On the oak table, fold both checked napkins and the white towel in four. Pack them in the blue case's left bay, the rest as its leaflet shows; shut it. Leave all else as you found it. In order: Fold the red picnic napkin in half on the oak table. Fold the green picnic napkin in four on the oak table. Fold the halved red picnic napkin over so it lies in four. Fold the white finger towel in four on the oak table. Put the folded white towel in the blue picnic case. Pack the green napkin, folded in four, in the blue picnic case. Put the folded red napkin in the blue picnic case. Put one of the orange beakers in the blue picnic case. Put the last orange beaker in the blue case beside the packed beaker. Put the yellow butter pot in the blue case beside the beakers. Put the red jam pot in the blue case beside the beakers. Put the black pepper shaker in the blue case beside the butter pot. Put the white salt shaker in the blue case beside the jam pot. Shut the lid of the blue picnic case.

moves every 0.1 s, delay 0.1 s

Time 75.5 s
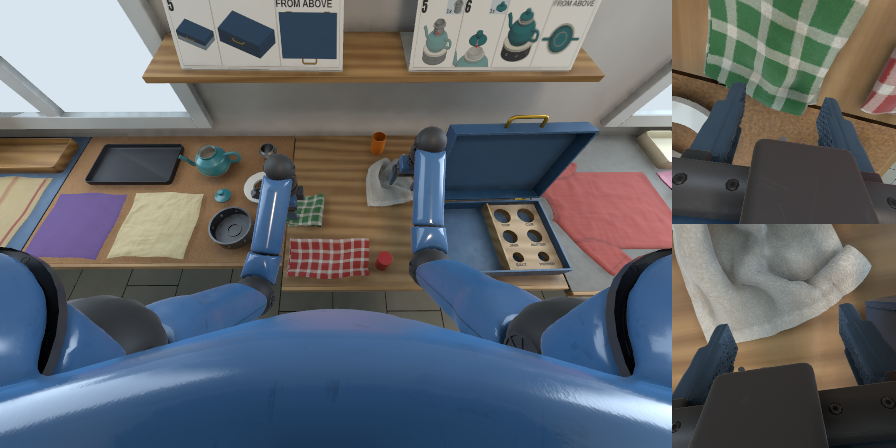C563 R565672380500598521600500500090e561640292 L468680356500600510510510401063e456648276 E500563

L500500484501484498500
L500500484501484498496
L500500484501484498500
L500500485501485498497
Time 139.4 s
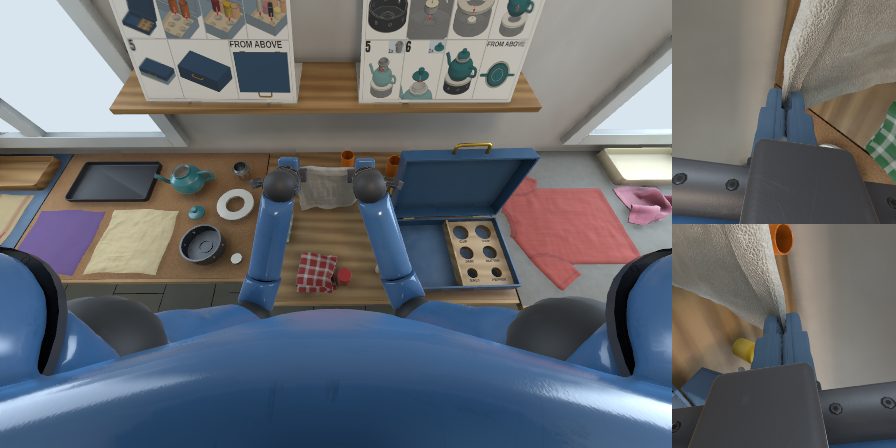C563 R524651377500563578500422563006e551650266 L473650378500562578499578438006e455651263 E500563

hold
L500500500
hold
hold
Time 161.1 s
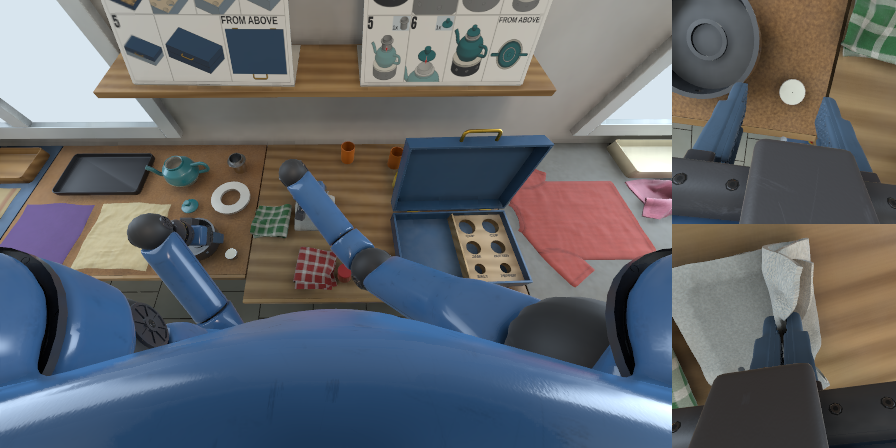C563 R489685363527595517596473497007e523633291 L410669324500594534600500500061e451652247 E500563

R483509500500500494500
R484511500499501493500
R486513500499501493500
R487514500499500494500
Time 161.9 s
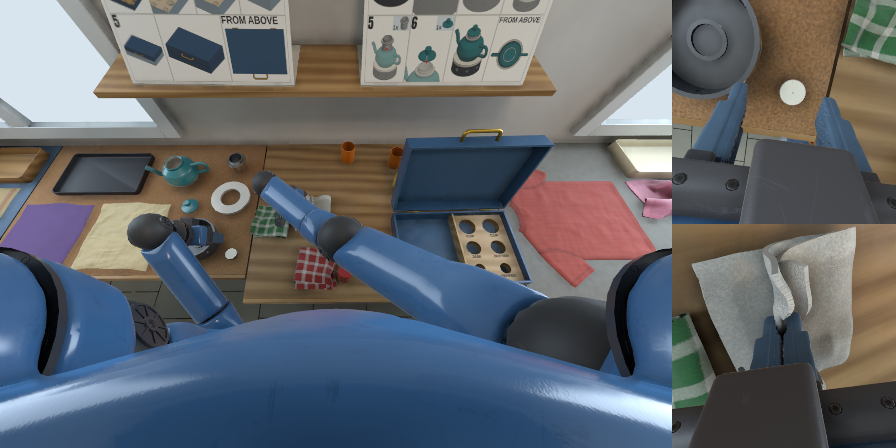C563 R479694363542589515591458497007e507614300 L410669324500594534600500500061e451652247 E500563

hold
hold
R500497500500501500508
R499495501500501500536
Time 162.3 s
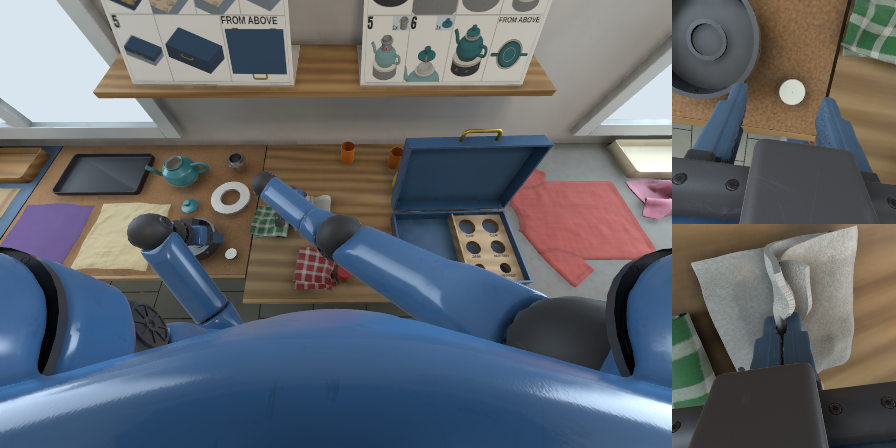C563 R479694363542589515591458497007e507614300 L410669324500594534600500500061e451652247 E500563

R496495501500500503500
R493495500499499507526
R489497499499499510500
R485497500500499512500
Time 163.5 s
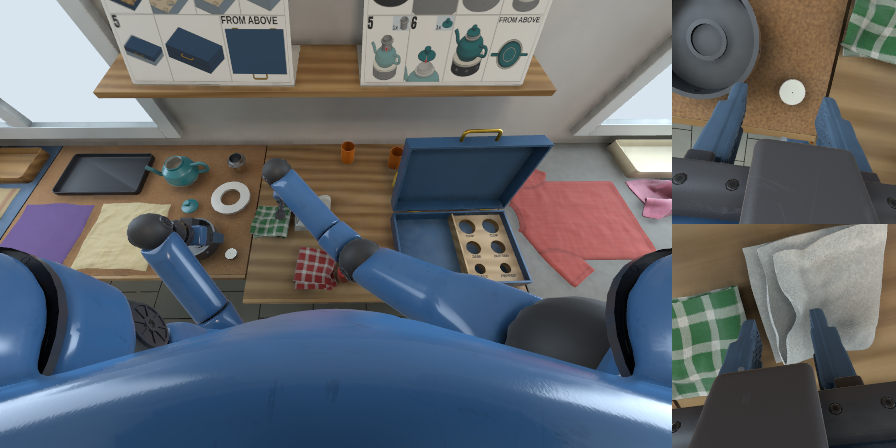C563 R472684362509598515600491499043e519629293 L410669324500594534600500500061e451652248 E500563

R501494499500500502500
hold
hold
R504501501499500500496
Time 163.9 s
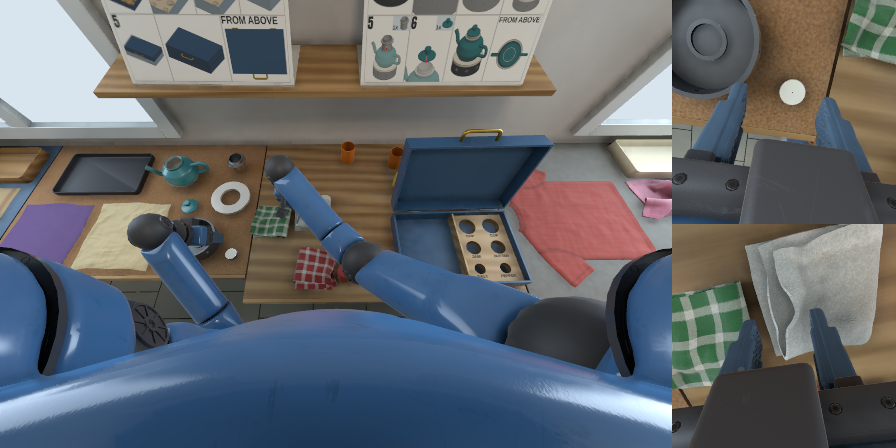C563 R472682362507599515600493499043e520630293 L410669324500594534600500500061e451652247 E500563

R508503503498500501488
R511506505497500502500
R513509505496500503485
R512510505495499503500
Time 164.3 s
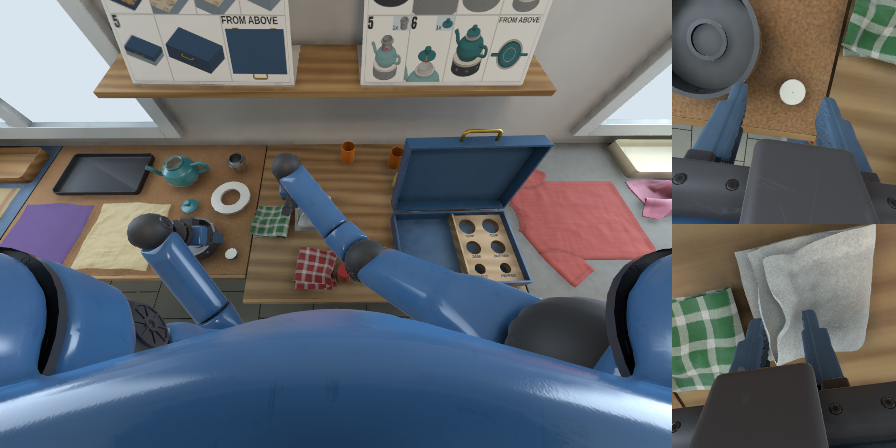C563 R477685364504599511600496499023e523631294 L410669324500594534600500500061e451652248 E500563

R509511504495499503495
R505512503496500502500
R501514501496500501500
R500515501496500501500
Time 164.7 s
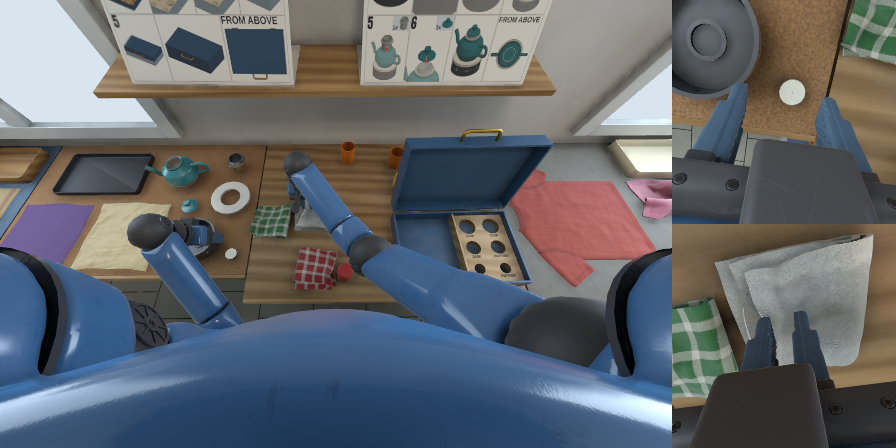C563 R479690365501600504600499500018e524629297 L410669324500594534600500500061e451652247 E500563

R500514500496500501500
R495510500
R489506500499500500497
R486506500
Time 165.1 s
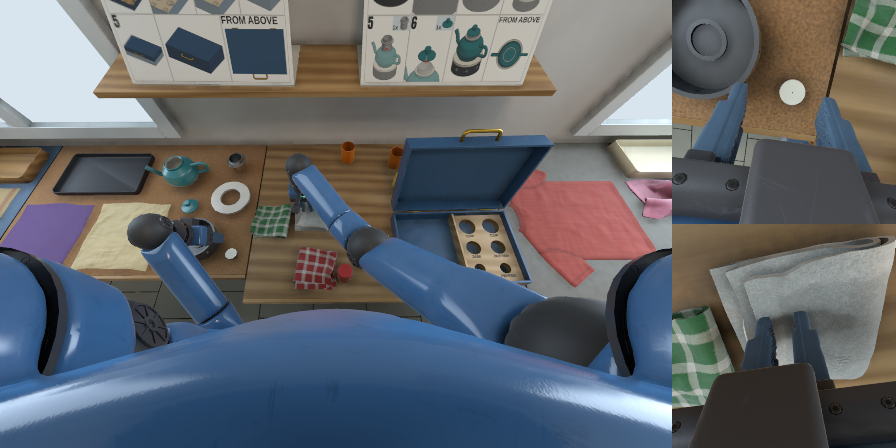C563 R476695365500600500600500500018e522625300 L410669324500594534600500500061e451652247 E500563

R486506500500500500497
R489506499
R493506499
hold
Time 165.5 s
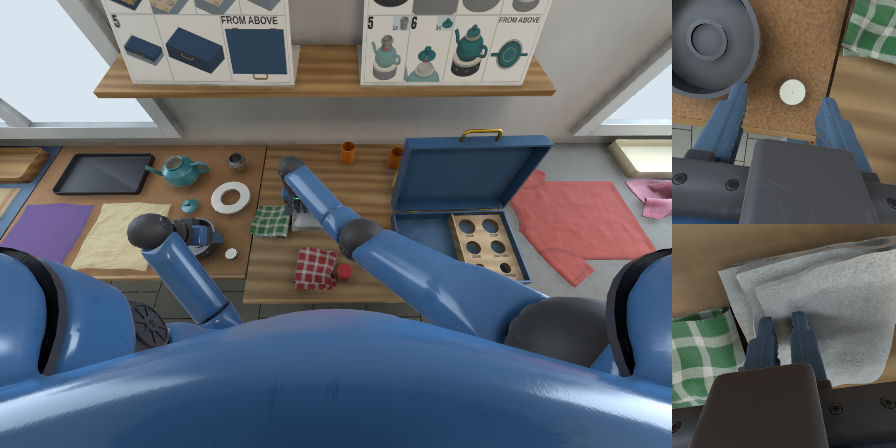C563 R472697366501600500600499500015e518621303 L410669324500594534600500500061e451652248 E500563

hold
hold
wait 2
R501497499
R502490499500500500505
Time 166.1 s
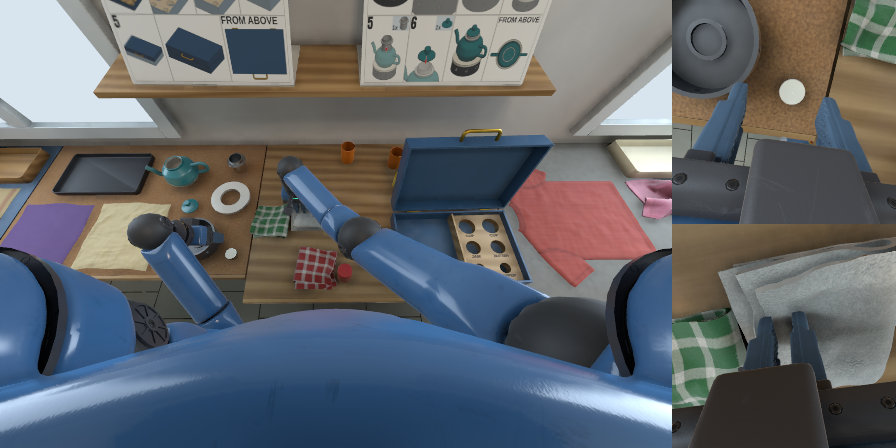C563 R472697366501600500600499500015e518621303 L410669324500594534600500500061e451652248 E500563

R505484498
R510480498500500501518
R519482497
R525486497500500500528
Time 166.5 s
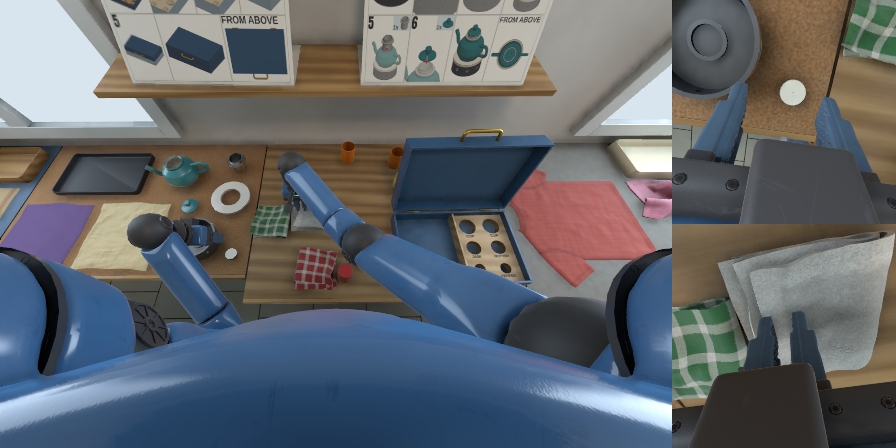C563 R475690365500600500600500500019e523627299 L410669324500594534600500500061e451652247 E500563

R528492497
R528496497500500500511
R528501497
R526504498500500500504
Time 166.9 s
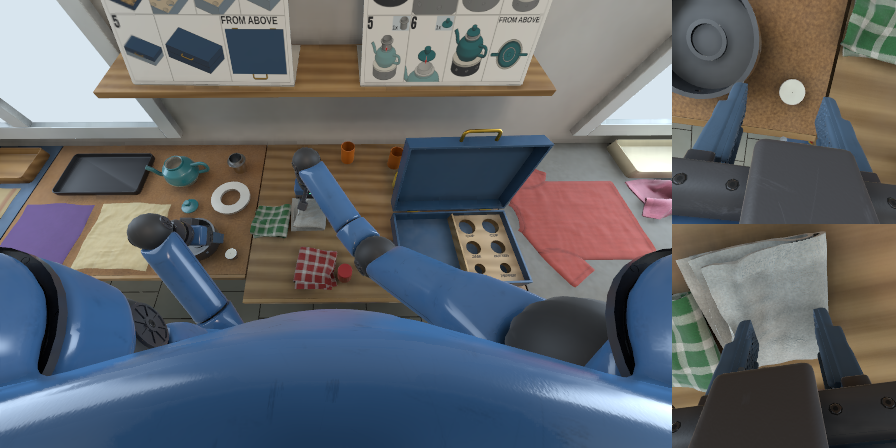C563 R487687363499600500600501500052e530634295 L410669324500594534600500500061e451652247 E500563

R522505498
R516505498
R508503499
hold
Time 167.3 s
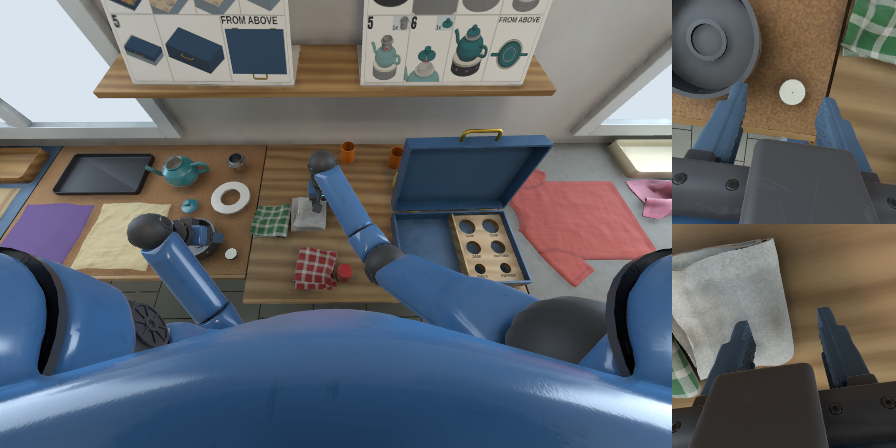C563 R496689363499600500600501500056e534636292 L410669324500594534600500500061e451652248 E500563

hold
R497502500500500502500
R495503501500500505494
R494505501499500508500
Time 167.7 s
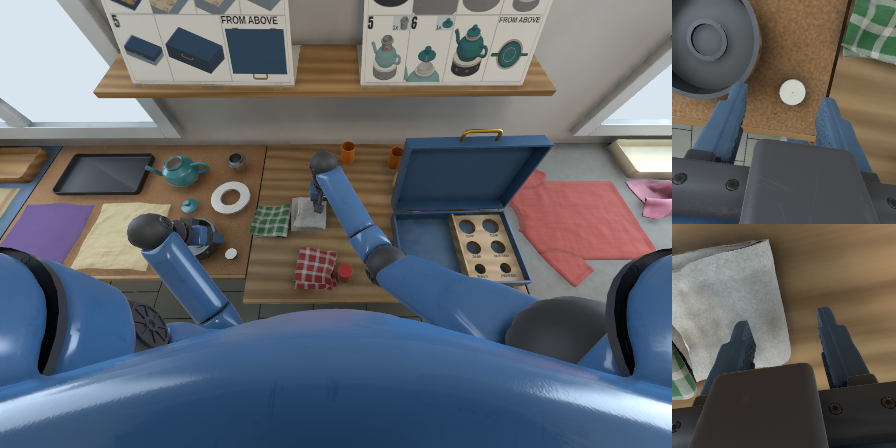C563 R495690363497600500600503500056e535637292 L410669324500594534600500500061e451652247 E500563

R492507501500501511491
R493509500500501511500
R495509500500500509500
R498510500
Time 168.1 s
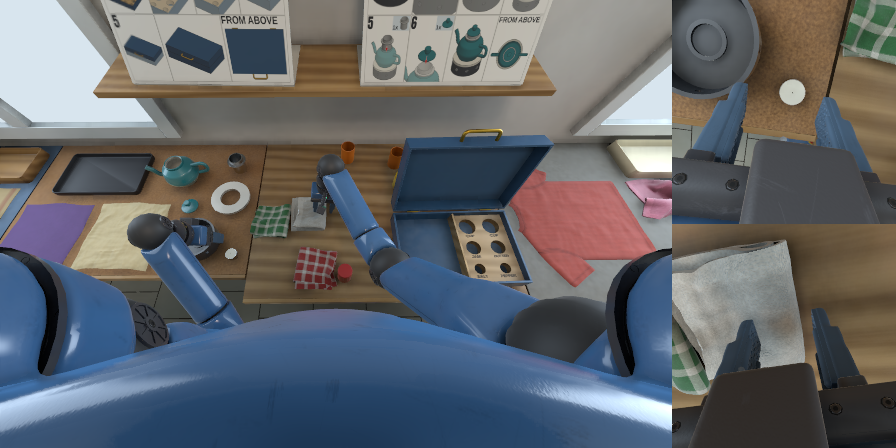C563 R492693363483598500598517499047e537638291 L410669324500594534600500500061e451652247 E500563

R499511500500500502500
R499509500
R500506500
R500503500
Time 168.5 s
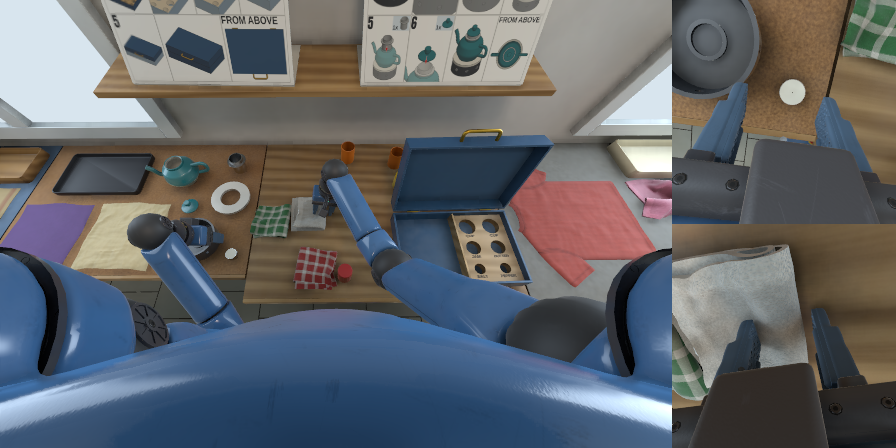C563 R491697363479598500598521500047e538638291 L410669324500594534600500500061e451652247 E500563

hold
hold
R500500500
R500501500
R500502500
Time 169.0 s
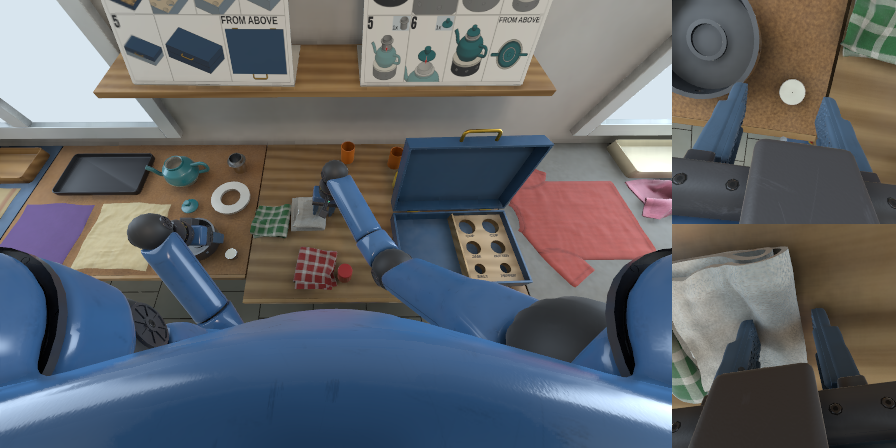C563 R492698363479598500598521500047e538638291 L410669324500594534600500500061e451652248 E500563

R499502500
R499502500
hold
R500502500
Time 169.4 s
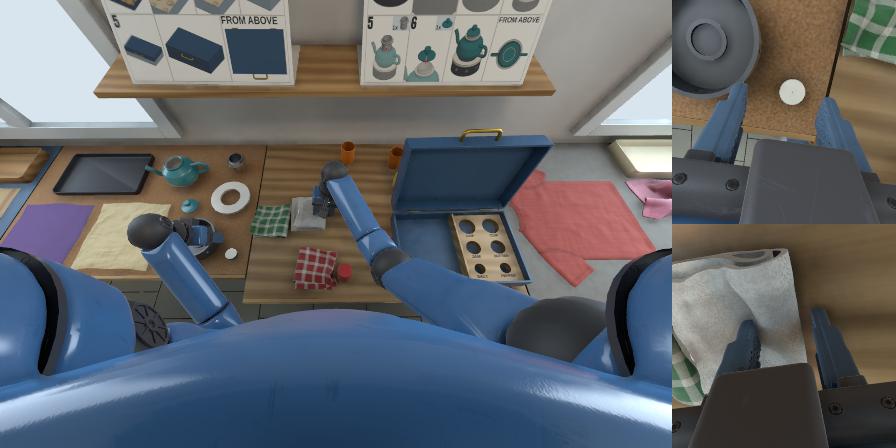C563 R491699363479598500598521500046e538638291 L410669324500594534600500500061e451652248 E500563

hold
R500502499
R500503499
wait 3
R499503500
R499503500500500499496
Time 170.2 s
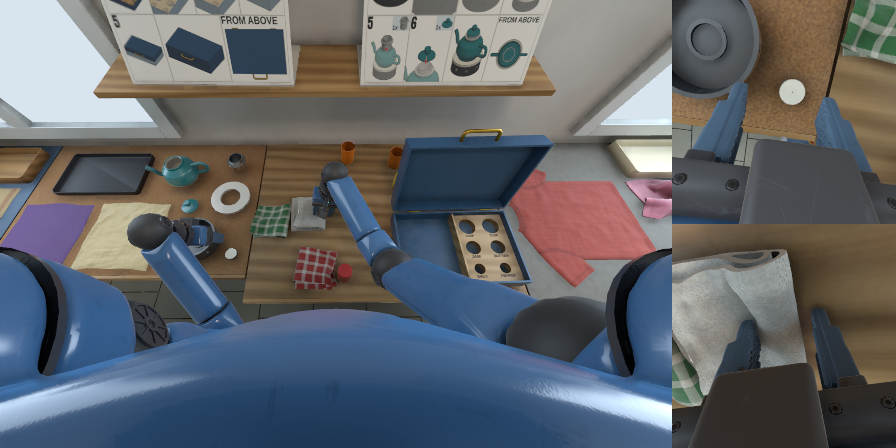C563 R491699363479598500598521500047e538638291 L410669324500594534600500500061e451652248 E500563

R498503499500500500500
R498503499500500501493
R498503499500500502500
R499503500499500502495
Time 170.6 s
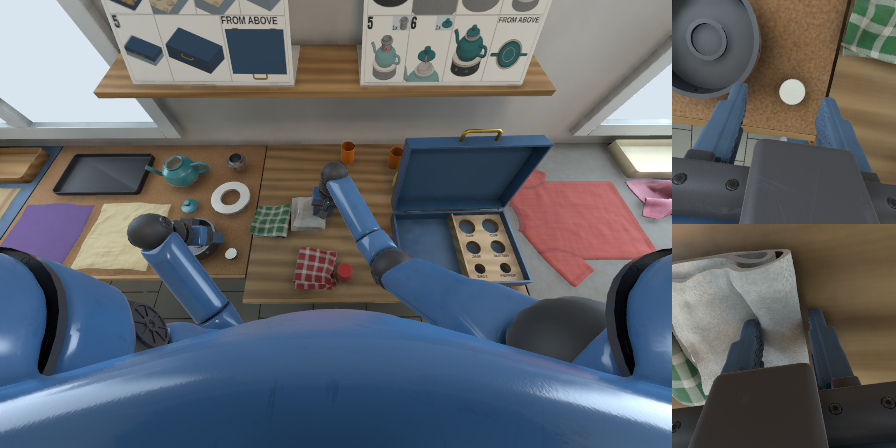C563 R490699363478597500597522500039e538638291 L410669324500594534600500500061e451652248 E500563

R498503500499500502500
R498504499500500502495
R498504499500500503500
R499503499500500503495
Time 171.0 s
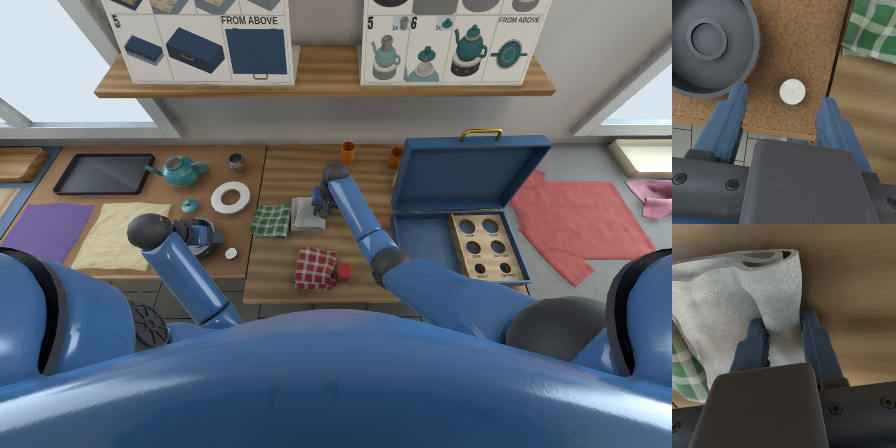C563 R489699364473596500596527500031e539639291 L410669324500594534600500500061e451652248 E500563

R498503499500500503500
R498504499499500504495
R497504499499500504500
R498504499500500504490
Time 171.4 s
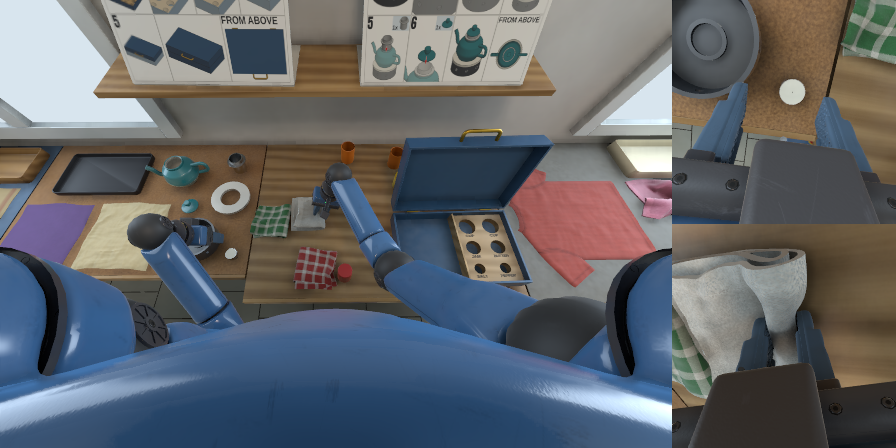C563 R488699364467594500594533500023e540639291 L410669324500594534600500500061e451652248 E500563

R498504499500500503490
R498504499499500501491
R498504499499500499491
R498504499500500499492
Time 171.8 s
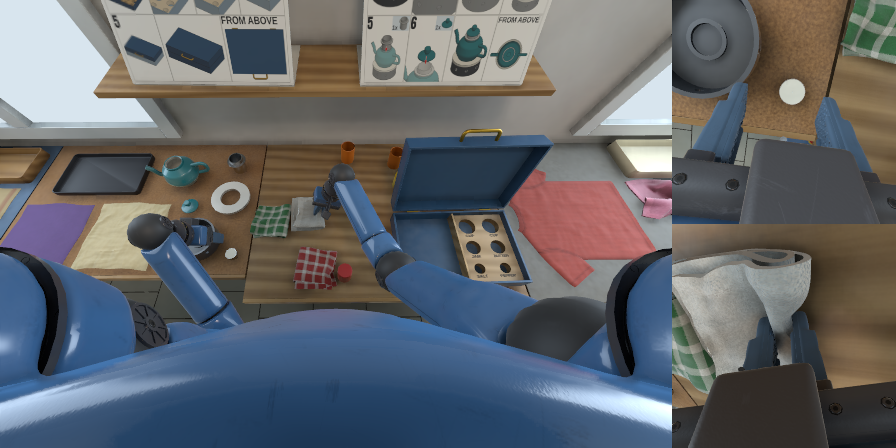C563 R487699364464593500593536500016e540639291 L410669324500594534600500500061e451652248 E500563

R499504499500500500492
R500504499500500500492
hold
hold
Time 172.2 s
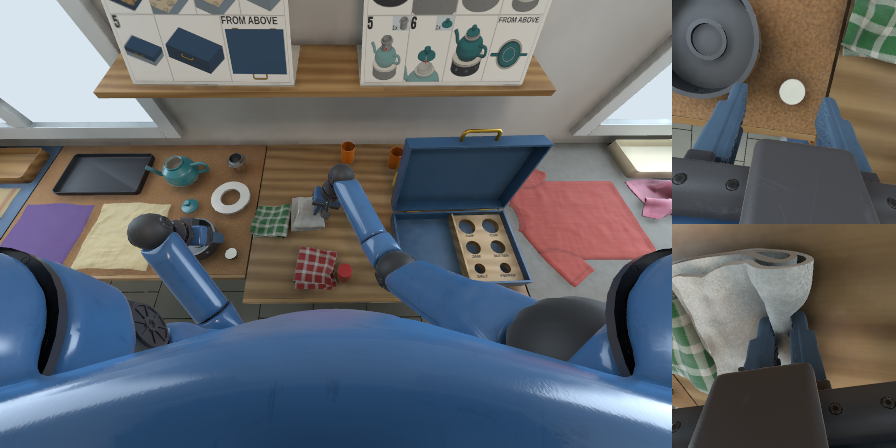C563 R487699364464593500593536500015e540639290 L410669324500594534600500500061e451652248 E500563

R500502499 L500498501
R500495499e499491500 L500491500e500491500
R499486499e499481501 L500483500e500482500
R499480499e499477501 L499478500e500478500
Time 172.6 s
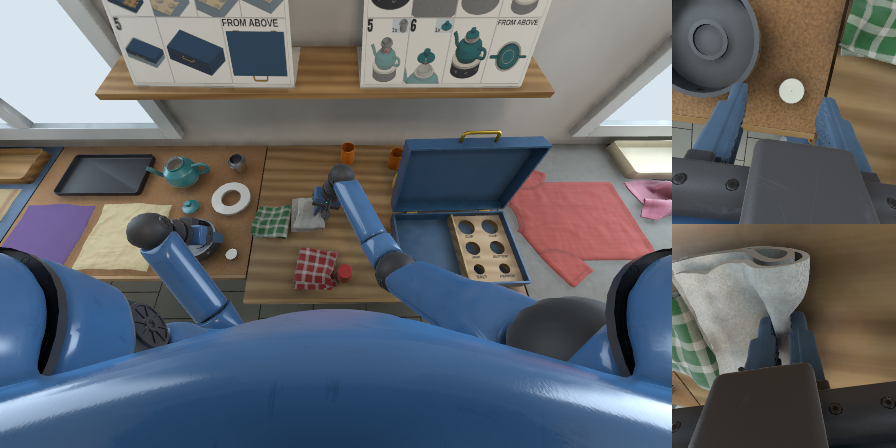C563 R487699363464593500593536500013e540639290 L410668324500594534600500500061e451652247 E500563

R500479499e500478501 L500479500e500479500
R501482500500500500495e500481501 L500483500e501481499
R501491500500500500495e500489501 L501491499e501489499
R500498500500500500495
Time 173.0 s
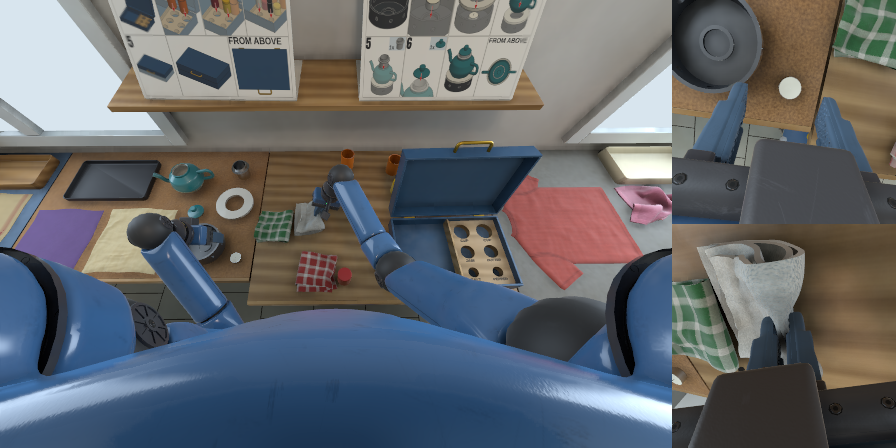C563 R487700363465594500594535500010e540639290 L410669324500594534600500500061e451652248 E500563

R500500500 L500500500
hold
R500499500
L500499500
hold
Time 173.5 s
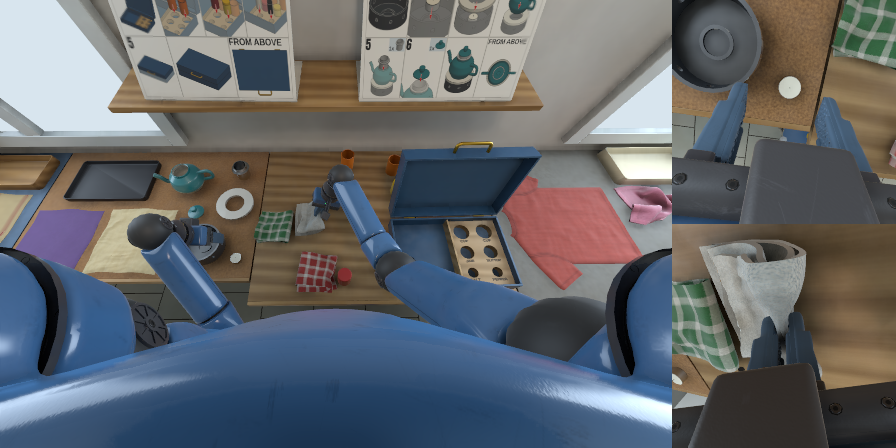C563 R487700363465594500594535500010e540639290 L410669324500594534600500500061e451652247 E500563

hold
R501493498500500501500
R501485496501500502500
R503478493502500504500
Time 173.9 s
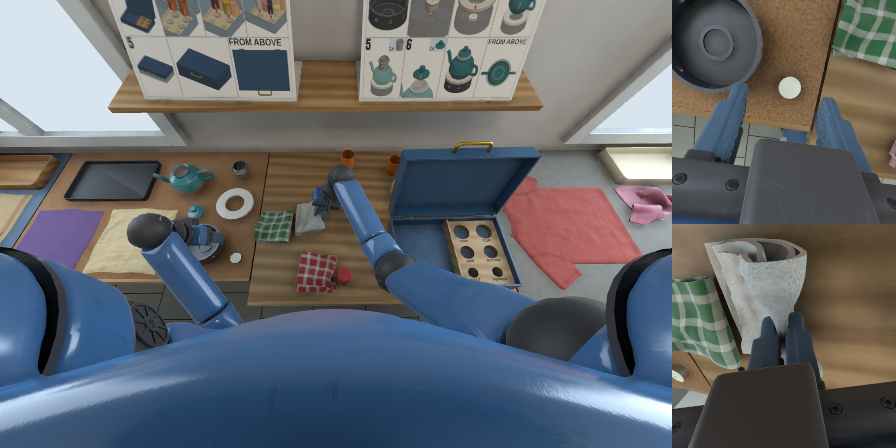C563 R488695362463593501593537500010e541640288 L410669324500594534600500500061e451652247 E500563

R505473491502500505500
R507472490502501505500
R509474490502501505500
R509477489502500505500
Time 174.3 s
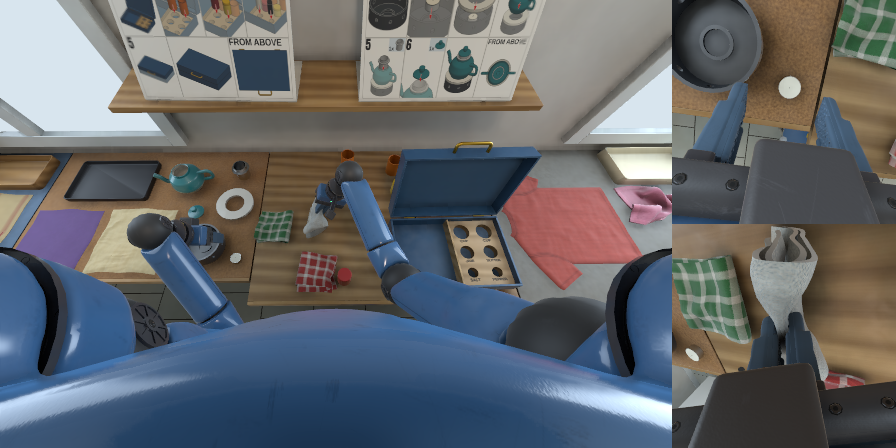C563 R491685358457590504590543500010e545644282 L410669324500594534600500500061e451652248 E500563

R510480489502500505500
R511484489502500504500
R513486488502500503500
R516487486503500503500
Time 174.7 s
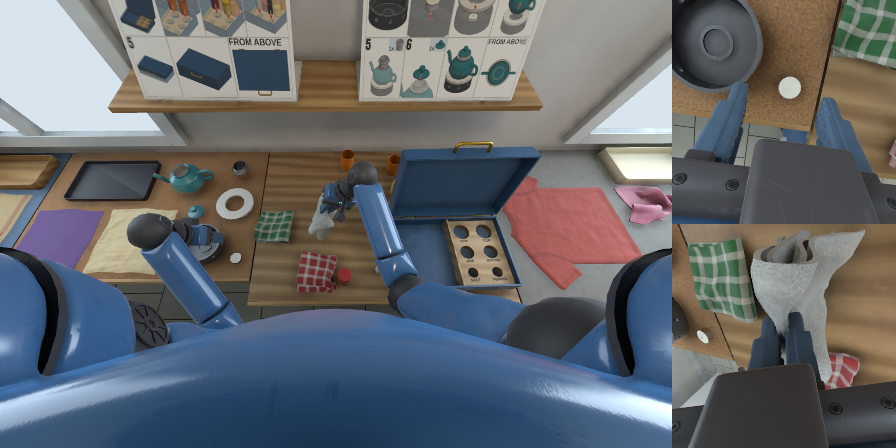C563 R496677353452588507588548502009e549647276 L410669324500594534600500500061e451652247 E500563

R519488485502500503500
R521488485502501503500
R523489485502501503500
R525491486502500502500
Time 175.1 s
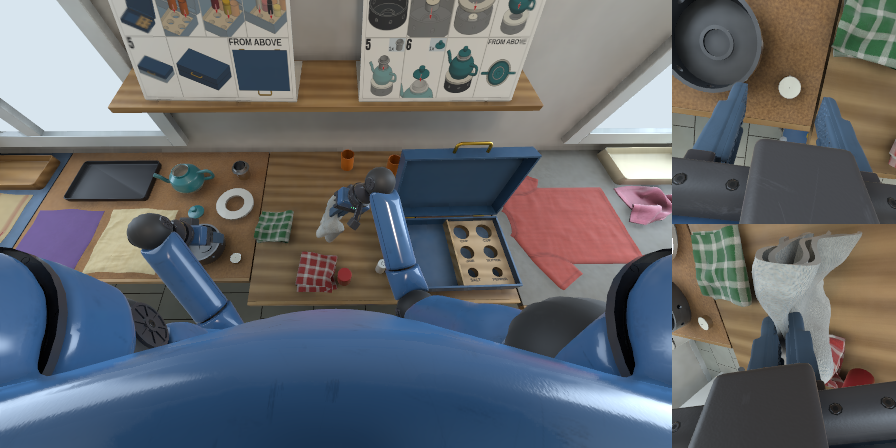C563 R505672347449585511586551503009e554650267 L410669324500594534600500500061e451652248 E500563

R526492486502500502500
R526492486502500503500
R527494486502500503500
R527495488502500502500
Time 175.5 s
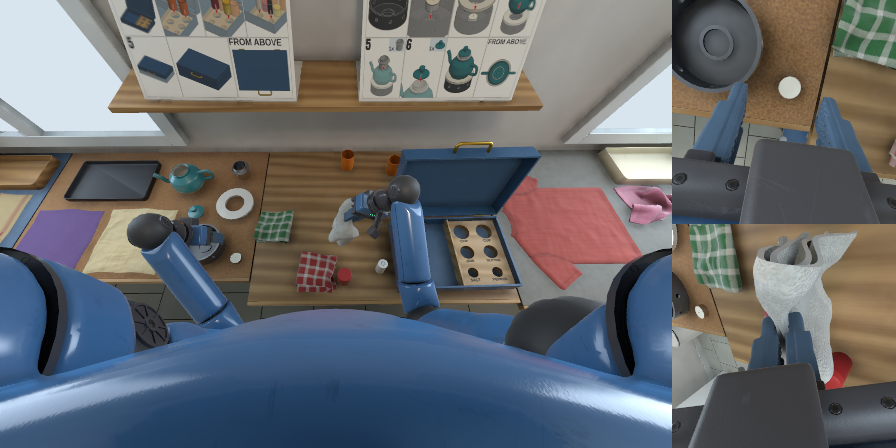C563 R518669340446583515584554504009e557651259 L410669324500594534600500500061e451652248 E500563

R527497490502501502500
R526499492502501502500
R526500492503500502500
R526500493503500501500
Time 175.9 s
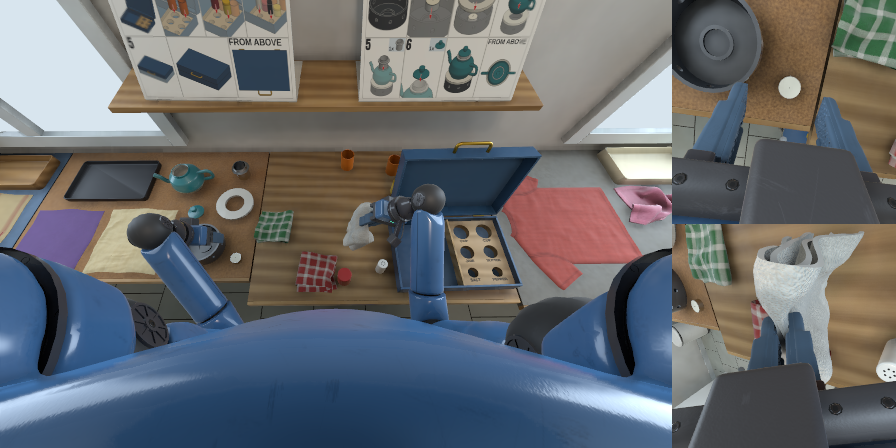C563 R530668336444581518582556506009e559652253 L410669324500594534600500500061e451652248 E500563

R527500493503501501500
R528500493503501501500
R528500493503501501500
R527500495503501501500
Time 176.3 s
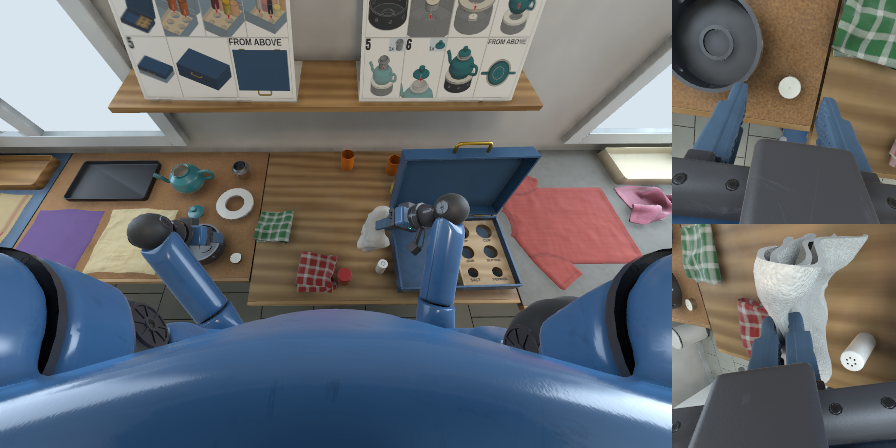C563 R541668334443579522582557507009e559652248 L410669324500594534600500500061e451652248 E500563

R528501495503501501500
R528501496503500501500
R528501497503500501500
R528501498503501501500
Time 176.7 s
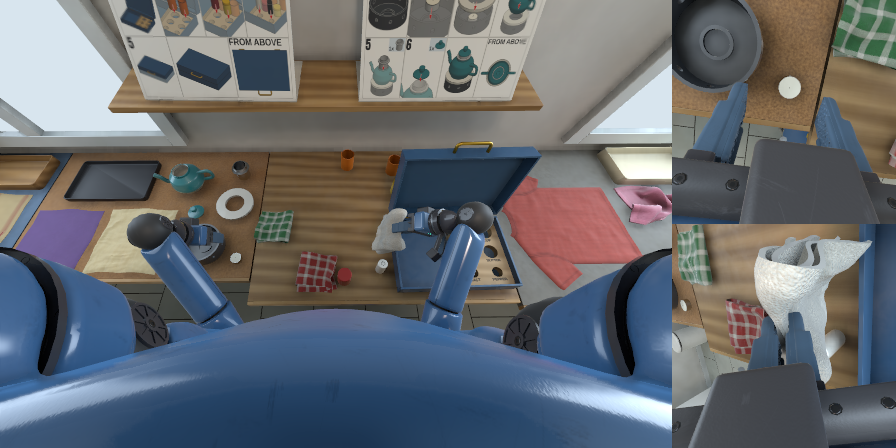C563 R553669332442577526581558509009e559652247 L410669324500594534600500500061e451652248 E500563

R527502498
R526503499501500500500
R526505500
R527508501
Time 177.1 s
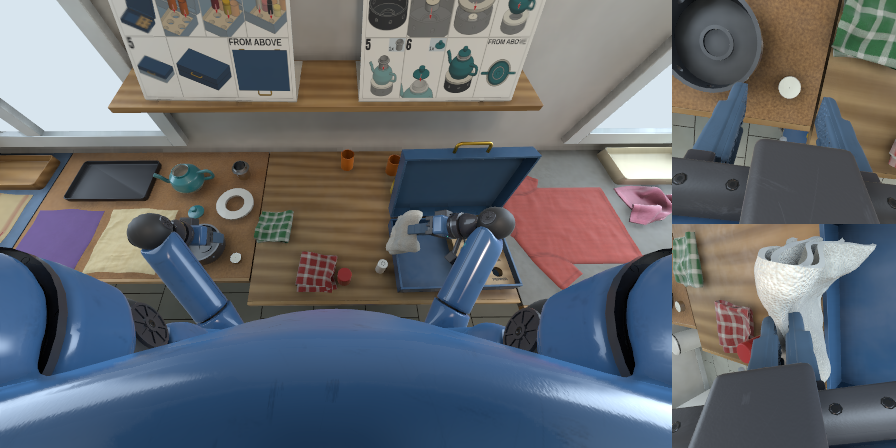C563 R567671332442576528581558509009e560652250 L410669324500594534600500500061e451652248 E500563

R526511500
R520510500
R514506500
R507503500
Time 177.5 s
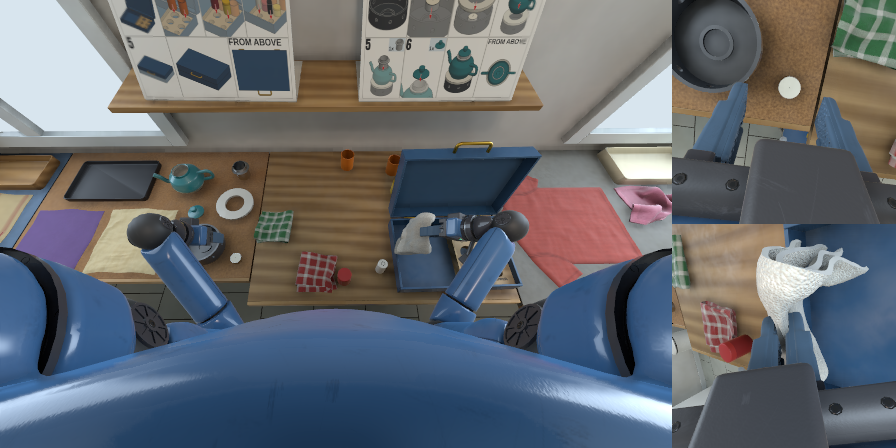C563 R574674332442576528581558509009e563652253 L410668324500594534600500500061e451652247 E500563

R502501500
hold
hold
hold
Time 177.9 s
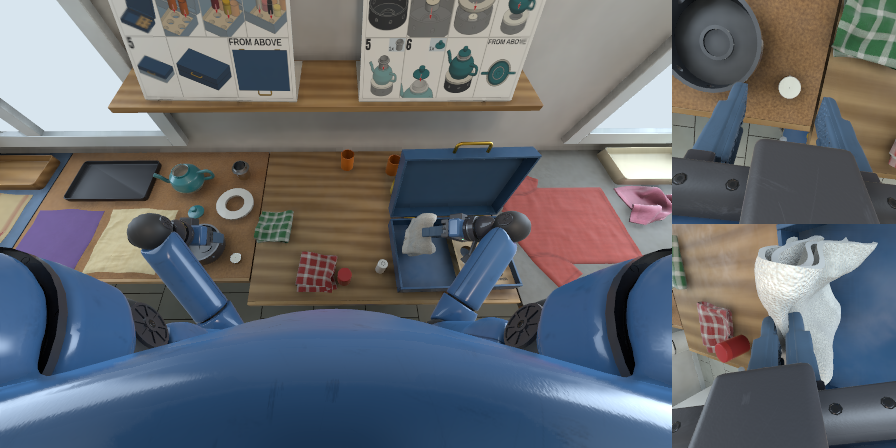C563 R575675332442577528581558509009e563652253 L410669324500594534600500500061e451652248 E500563

hold
hold
hold
hold
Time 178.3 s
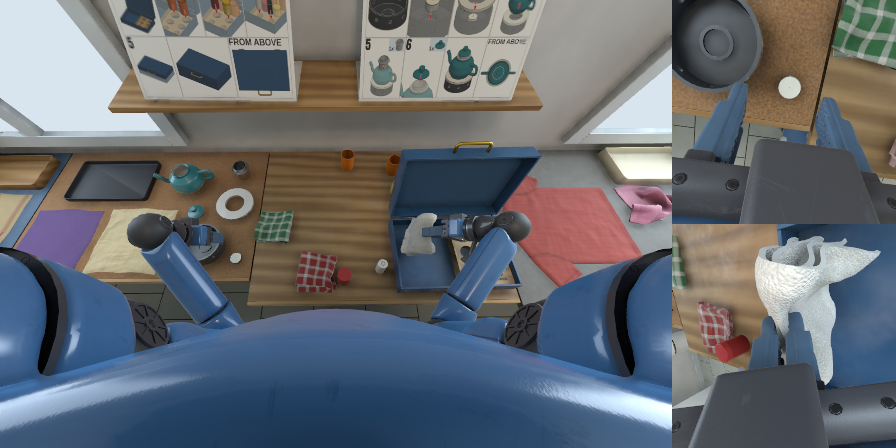C563 R575675332442577528581558509009e563652253 L410669324500594534600500500061e451652248 E500563

hold
hold
hold
hold
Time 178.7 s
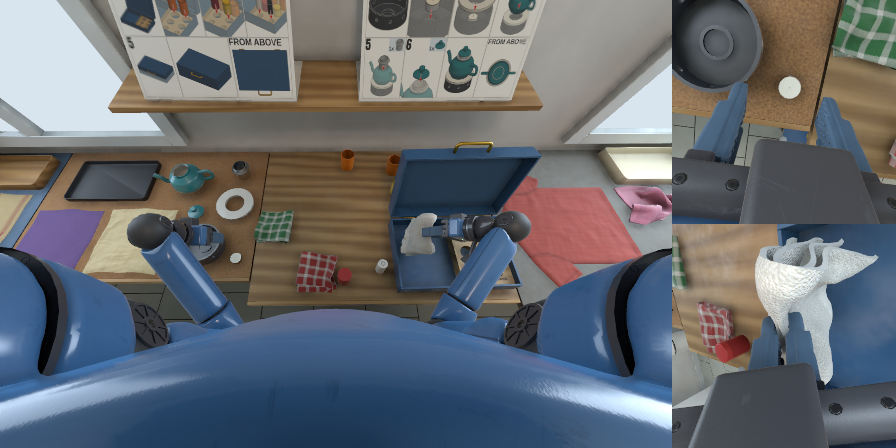C563 R575675332442577528581558509009e563652253 L410669324500594534600500500061e451652248 E500563

hold
hold
hold
hold
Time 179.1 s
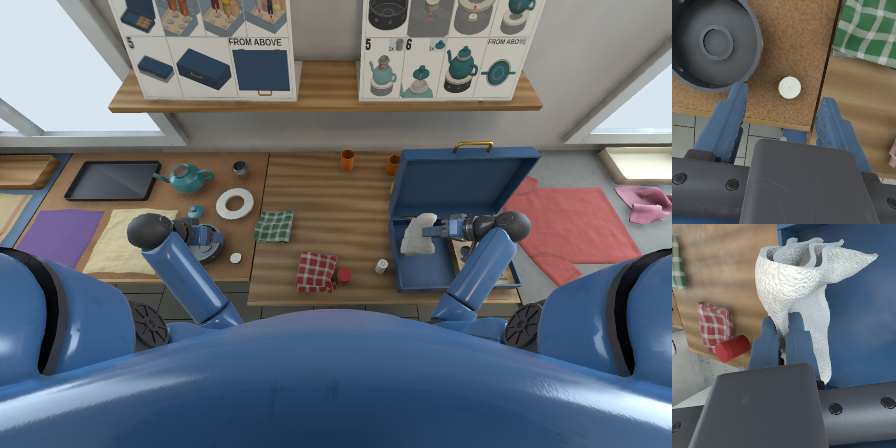C563 R575675332442577528581558509009e563652253 L410669324500594534600500500061e451652248 E500563

hold
hold
hold
hold
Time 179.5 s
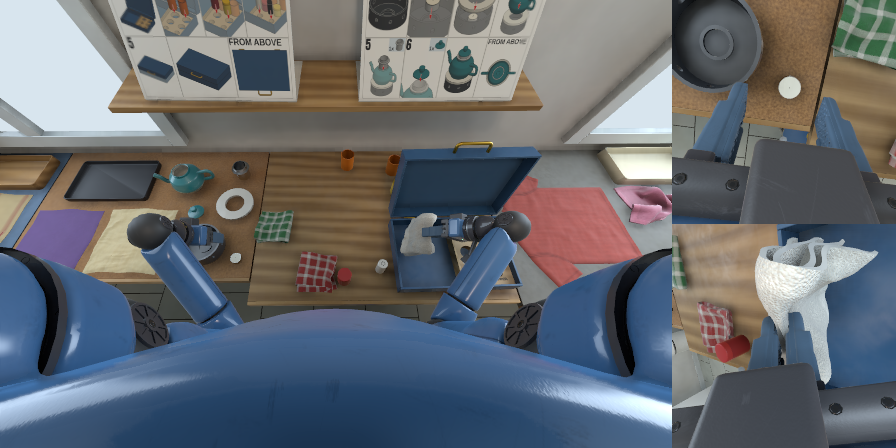C563 R575675332442577528581558509009e563652253 L410669324500594534600500500061e451652248 E500563

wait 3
R496503499500500501500
R492506498500499502500
R490510497499499503500
R490513497498499504500
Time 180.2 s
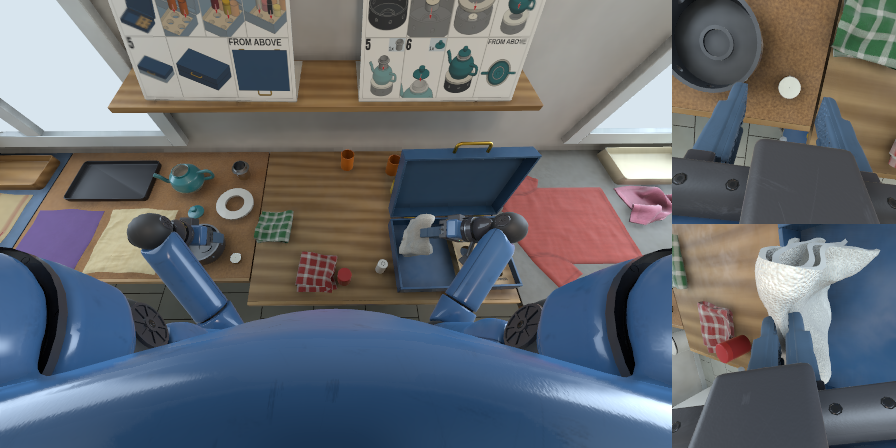C563 R573677331441576528580559510009e562652252 L410669324500594534600500500061e451652248 E500563

R492514497498498504500
R496513498498498504500
R501512498498499503500
R505512499498499502500
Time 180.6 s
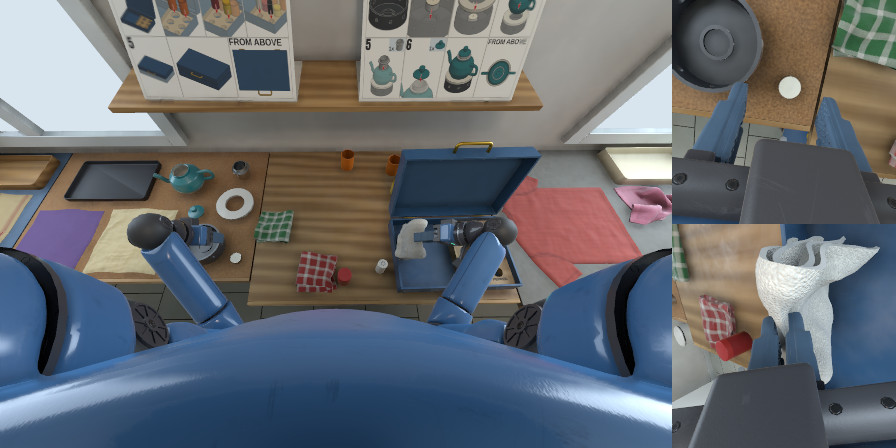C563 R570683330436573523576564509009e562652252 L410669324500594534600500500061e451652248 E500563

R510512499
R513512499498499502500
R514511498498499502500
R515511499498499501500
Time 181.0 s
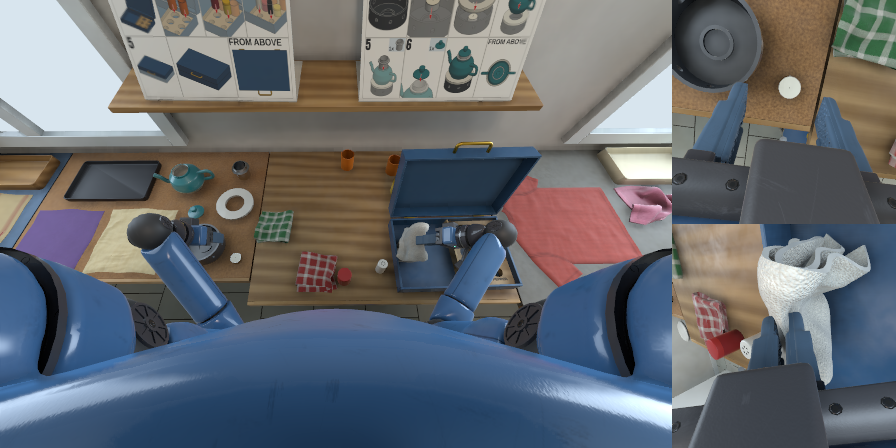C563 R574688330434572521575566508009e565652255 L410669324500594534600500500061e451652248 E500563

R515511499497499499500
R514511499497499498500
R513510499497499497500
R513510499497499496500
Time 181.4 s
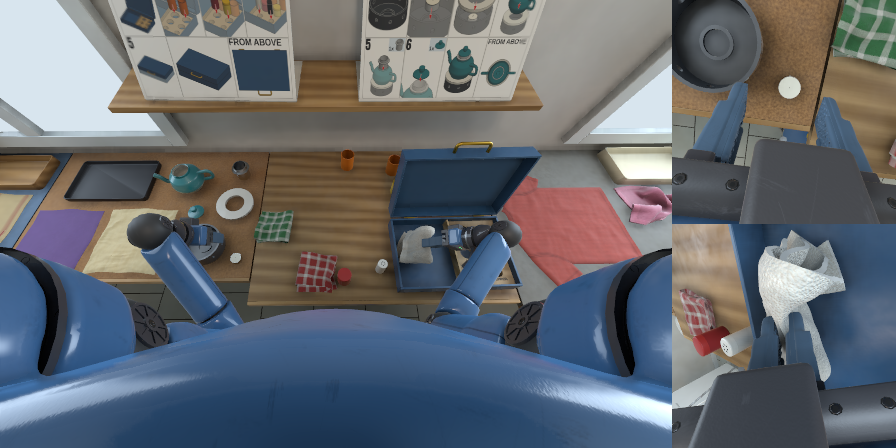C563 R581693329435574517576565507009e568651258 L410669324500594534600500500061e451652248 E500563

R513510499496499496500
R513510499496499496500
R514510500496499496500
R514510500496499495500
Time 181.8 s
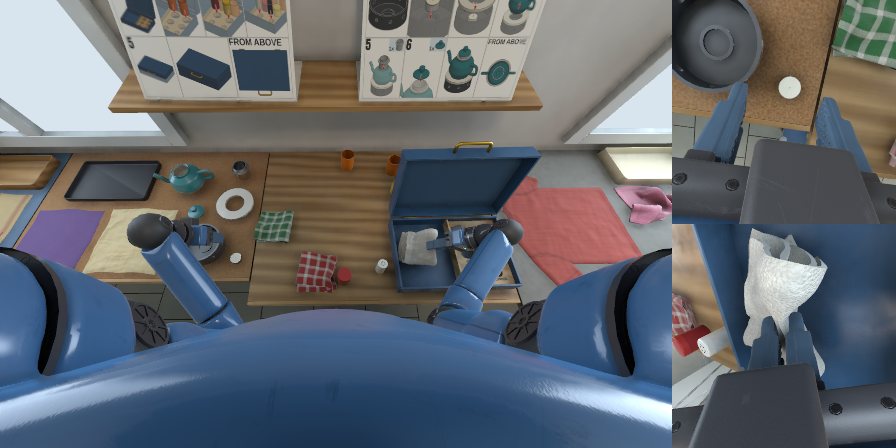C563 R587698329439579512579561505009e571650262 L410669324500594534600500500061e451652248 E500563

R513511500496499494500
R512510500495499493500
R510508500496500494500
R508506500497500496500
